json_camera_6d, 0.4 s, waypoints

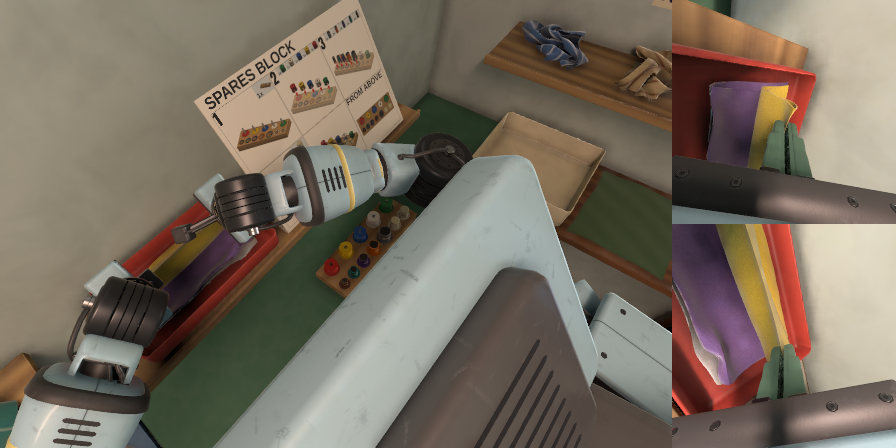R -224 -19 677, -47 5 88, -61 -74 -29, 2. L -344 112 601, -48 4 88, -61 -73 -30, 2. Base. Camera 969, -6 -54 -84
{"right": {"position": [-0.224, -0.019, 0.677], "rotation": [-0.638, 0.670, -0.380, -0.608, -0.741, -0.285], "gripper": 0.002}, "left": {"position": [-0.344, 0.112, 0.601], "rotation": [-0.632, 0.677, -0.377, -0.608, -0.735, -0.301], "gripper": 0.002}, "base": [0.000, 0.000, 0.000]}

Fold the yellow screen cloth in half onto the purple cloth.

{"right": {"position": [-0.202, 0.008, 0.690], "rotation": [-0.638, 0.671, -0.378, -0.610, -0.740, -0.283], "gripper": 0.000}, "left": {"position": [-0.323, 0.139, 0.612], "rotation": [-0.633, 0.674, -0.380, -0.613, -0.737, -0.286], "gripper": 0.002}, "base": [0.000, 0.000, 0.000]}
